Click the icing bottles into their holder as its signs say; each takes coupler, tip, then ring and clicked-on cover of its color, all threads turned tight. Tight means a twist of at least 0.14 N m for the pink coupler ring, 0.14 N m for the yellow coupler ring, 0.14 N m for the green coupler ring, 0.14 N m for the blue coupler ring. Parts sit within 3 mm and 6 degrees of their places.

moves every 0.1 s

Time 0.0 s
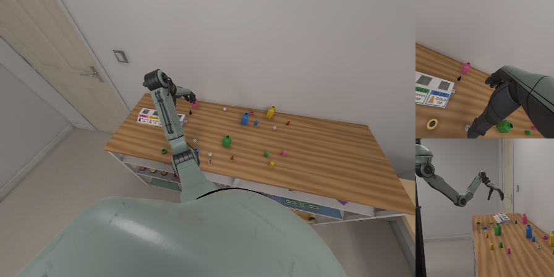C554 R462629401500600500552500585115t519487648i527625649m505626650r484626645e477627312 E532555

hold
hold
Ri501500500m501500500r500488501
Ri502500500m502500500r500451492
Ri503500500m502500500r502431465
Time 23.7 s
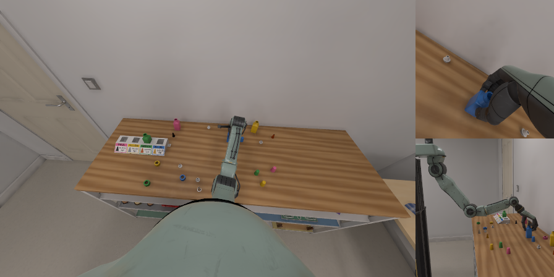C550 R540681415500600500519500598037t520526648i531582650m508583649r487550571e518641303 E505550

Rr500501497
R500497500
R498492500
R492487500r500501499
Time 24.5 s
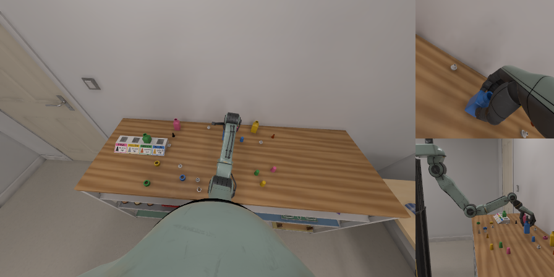C550 R529674414500600500518500598037t520527648i531583650m508583649r487551568e513642302 E505550

R449491496
R446492495500498500500
R445492495
R446493496499498500500
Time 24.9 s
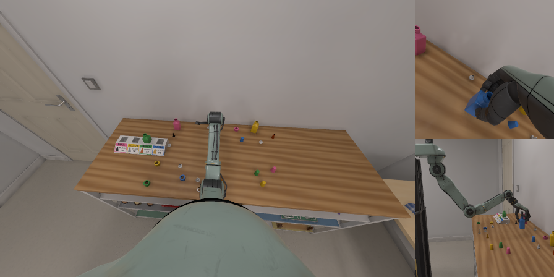C550 R506670411500600501516499599037t520527648i531583650m508583649r487551568e503644300 E505550

R446493496
R446494496500499500500
R446495495500498500500
R446495495
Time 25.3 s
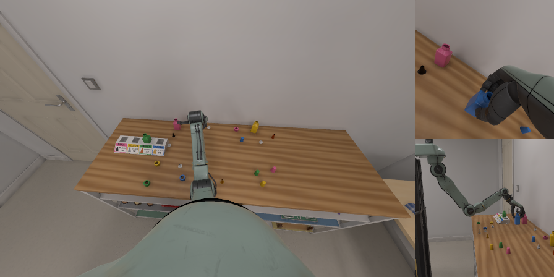C550 R481668409501600500513500599037t520527648i531583650m508583649r487551568e493644300 E505550

R446495496500498501500
R446495496500498501500
R446496496
R445497495500498500500
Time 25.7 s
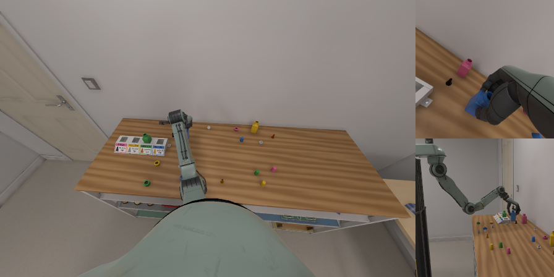C550 R460666407500600500511500599037t520527648i531583650m508583649r487551568e483642301 E505550

R446497495
R446498496500498501500
R447500496500498501500
R449500496
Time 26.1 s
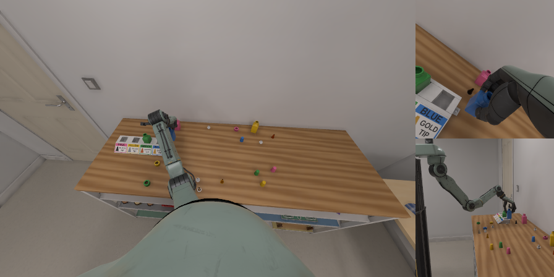C550 R433666405500600500508500600037t520527648i531583650m508583649r487551568e472637302 E505550

R453502495500499500500
R462504496500498501500
R472505497
R484505499
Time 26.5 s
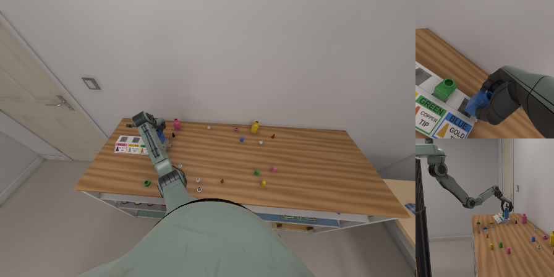C550 R416668403500600500506500600037t520527648i531583650m508583649r487551568e464633303 E505550

R493504500
R498502500
hold
hold
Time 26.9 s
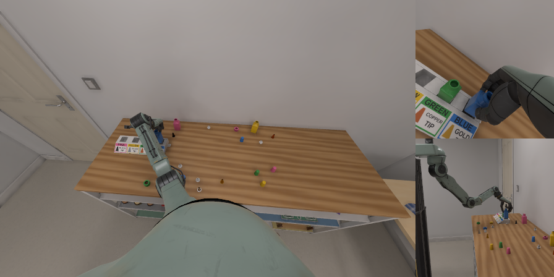C550 R414669403499600500506500600038t520526648i531583650m508583649r487551568e463633302 E505550

hold
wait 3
R501499500500500499500
hold
hold
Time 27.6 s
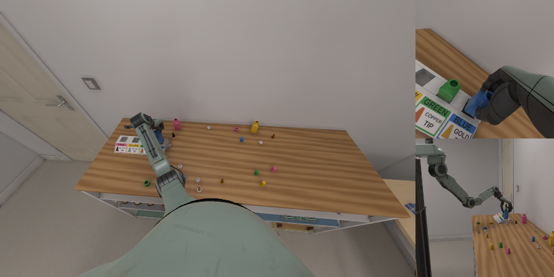C550 R414669403500600500506500600038t520526648i531583650m508583650r487551568e462633302 E505550

hold
R500501500t505535489i497482495m499484494
R501503500t505537488i497481494m499483494
R501506500
R501508500
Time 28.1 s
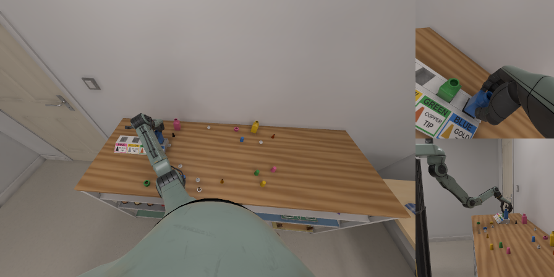C550 R414670403500600500506500600037t521526648i530583650m508583649r487551568e463633302 E505550

R500510500500502500500
R500511500500504501500
R500512499500507500500
R501513499501510500500
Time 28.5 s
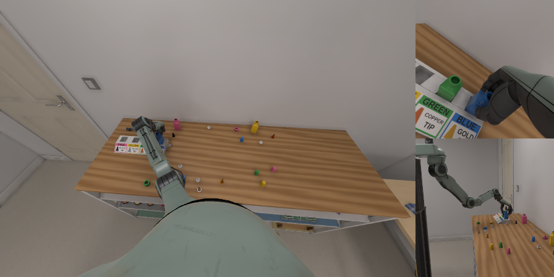C550 R414675403500600500512500599037t520526648i530583650m508583650r487551568e462633302 E505550

R501512500500510500500
R501512500500508500500
R502512500
R502512500
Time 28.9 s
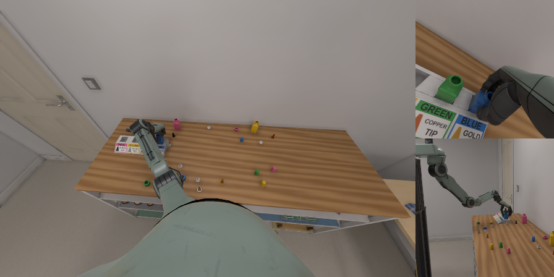C550 R414679403499600501522499597037t516526648i531582649m509584650r487551568e461632302 E505550

R502513500499502499500t510537488i498483495m499482493
R502517500
R502520500t507537488
R502524499499502500500
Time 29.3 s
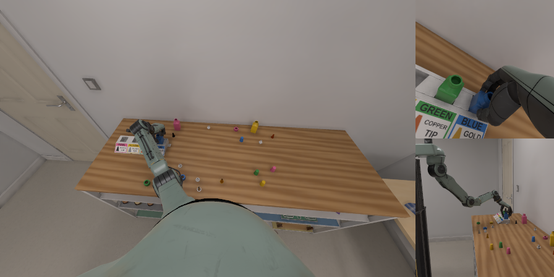C550 R413680404499600501523499597037t515526648i531581649m509583649r487551568e459632304 E505550

R503527499
R503529499498502499500
R503530499
hold
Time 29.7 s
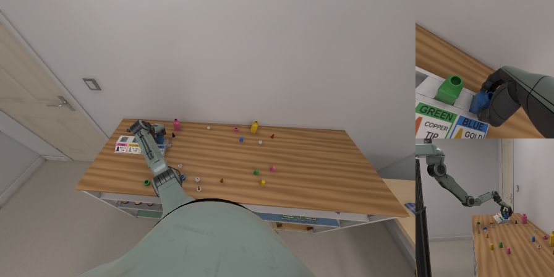C550 R413681405498600502525499597037t514525647i531580649m509583648r487551568e459631305 E505550

R503527499498500498500
R503524498498499498500
R503519498498498499500
R503513498499497499500
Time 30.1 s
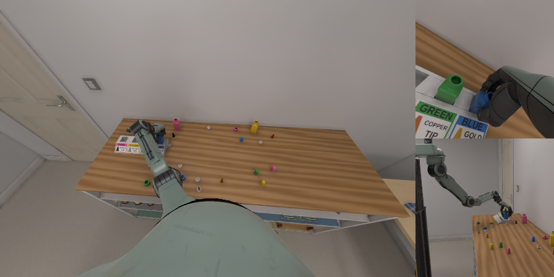C550 R413680404499600501523499597037t515525648i531580649m509583648r487551568e460632304 E505550

R503508498499496499500
R502503499499497499500
R502500499499498499500
R502499499499498500500
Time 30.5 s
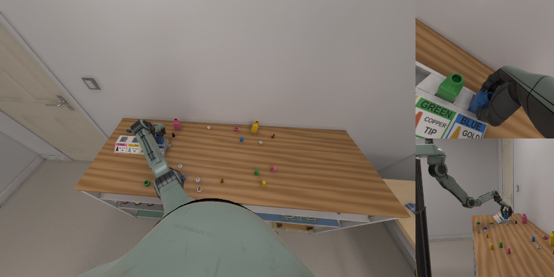C550 R414680403500600500518500598037t517525648i531581649m509583649r487551568e461633302 E505550

hold
R502499499500500500500
hold
hold
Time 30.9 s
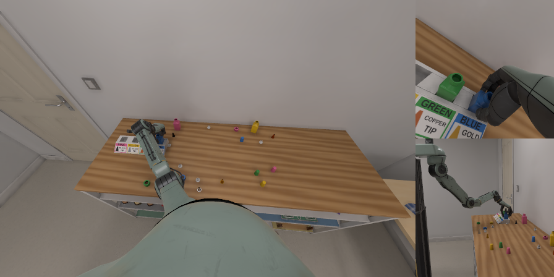C550 R414680403500600500517500598038t518526648i531582649m509583649r487551568e462633301 E505550

Rt502520496i499491498m499491498
R502498500t501500500i500499500m500499500
Rt500499500i500501500m500501500
R501497499
R501494499t500500499i500501500
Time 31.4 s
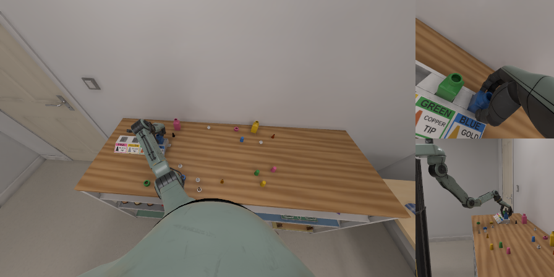C550 R414679403500600500518500598042t518523648i531584650m509585649r487551568e462633301 E505550

R501491500m500500499
R500485500t500496500i500504500m500504500r500500501
R500479500t501493501i499509500m500510500r500498505
R500476500t501495501r500499506
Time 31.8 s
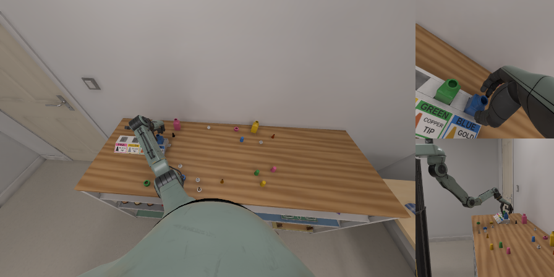C550 R414671403500600500518500598054t519518648i531591650m509592649r487550571e461632302 E505550

R500478500t501498500m499504500r500499507
R500484500t501501500r500499506
R500491500r500499505
R500496500r500499503
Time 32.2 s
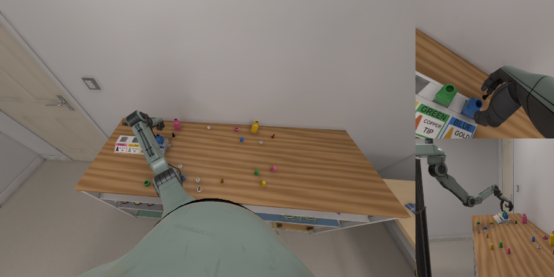C550 R414665403500600500518500598056t519518648i530593650m508594649r487549579e460631303 E505550

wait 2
Ri500501500m500500501
Rt500497501i499505501m500494499
Rt500487502i496515502m499480487
Rt500477501i494523501m499464466
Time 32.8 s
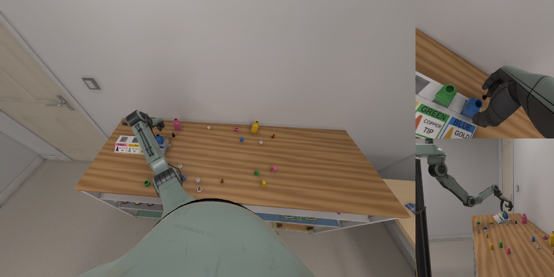C550 R414665403500600500518500598063t519509650i528605652m507578640r487548579e460631304 E505550

Rt500475498i491521498m500468449
Rt500483497i493515496m502483458
Rm501495482
Rm500499493
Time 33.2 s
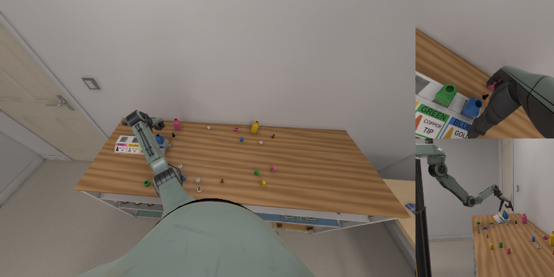C550 R414665403500600500518500598081t519488648i520625648m508552593r487548579e460631304 E505550

hold
hold
R504499500t500501500i500492502
R510498500t500504501i500489502
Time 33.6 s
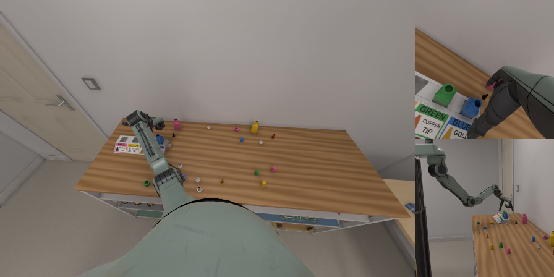C550 R416665403500600500518500598079t519488648i520620649m508552590r487548579e461631303 E505550

R518497500t500507501i500487501
R527495500t500509501i500489500
R537495501t500510500i500490500
R545495501t500511500i500490500
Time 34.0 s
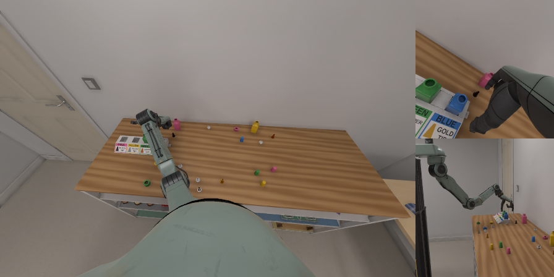C550 R426663403500600500518500598062t520498649i520606650m508552590r487548579e467635302 E505550

R551495501t500511500i500490500
R554493501t500510500i500490500
R554493501t500511500i500490500
R554493501t500510500i500489500
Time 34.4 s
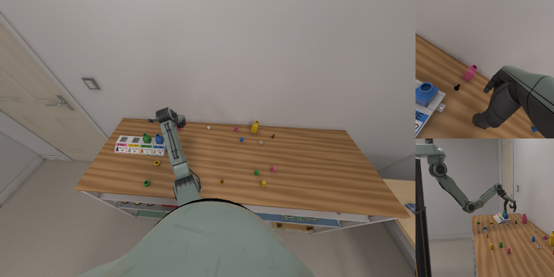C550 R452660404499600500517500598039t520514649i520592650m508552590r487548579e478640301 E505550

R555493502t500510500i500495500
R555493502500499499500t500510500i500496500
R554492501t500502499i500496499
R554493501t501512498i502483497m500500497r500500498
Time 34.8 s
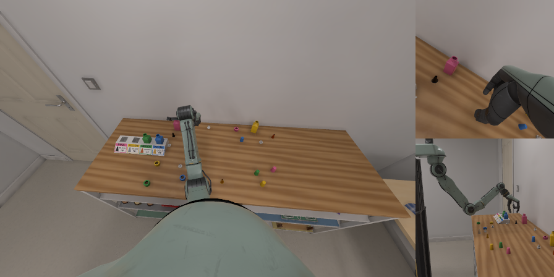C550 R477657405500600501516499599026t519523648i520585649m508552589r487548579e489643301 E505550

R555493501t500501500i499499500m500501500r500500501
R554492501t500501501i499502501r500500501
R554491501t500499501i499508501
R554492502t500501500
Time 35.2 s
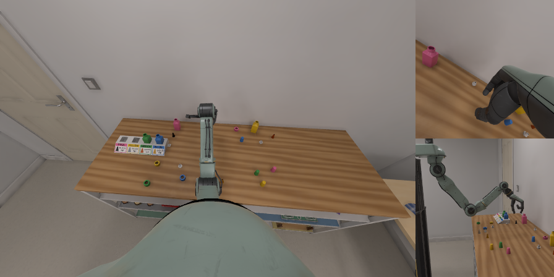C550 R501653406500600501516500599023t520526649i520584650m508553590r487548580e500643302 E505550

R555492502
R554492501
R554492501
R554492501
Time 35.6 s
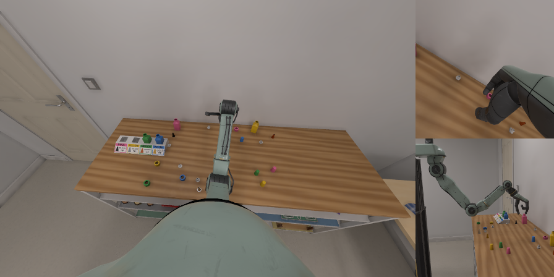C550 R525650407500600500516500599023t520527649i520586650m508553590r487548580e511640305 E505550

R555492501
R554492501
R554493501500499500500
R554492501
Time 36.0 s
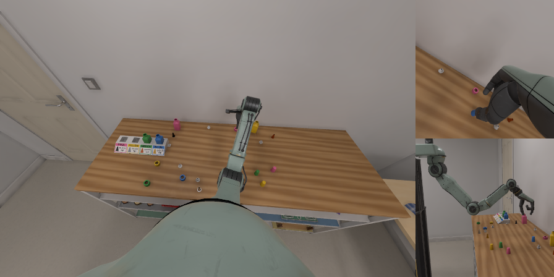C550 R549646407499600500515500599023t520527649i520586650m508553590r487548580e524635308 E505550

R555492501
R554493501
R554493501
R554493501
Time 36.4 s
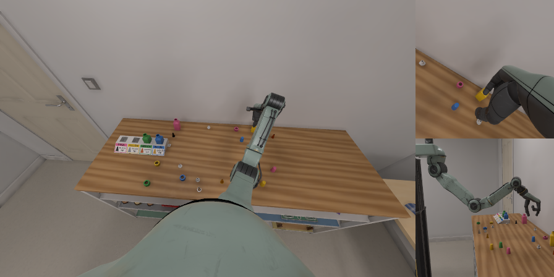C550 R574643408499600500515500599023t520527649i520586650m508553590r487548580e537628311 E505550

R551494501
R547495500500500499500
R539495501
R530495501
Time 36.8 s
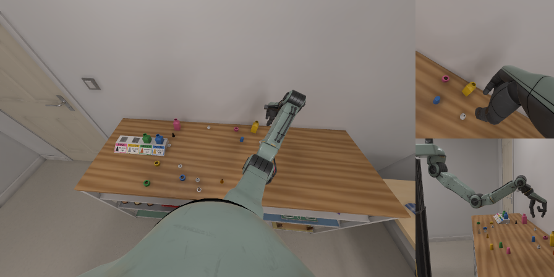C550 R593641409500600499515501599023t520527649i520586650m508553590r487548580e548618313 E505550

R519497500
R511498500
R505499501
R501500500
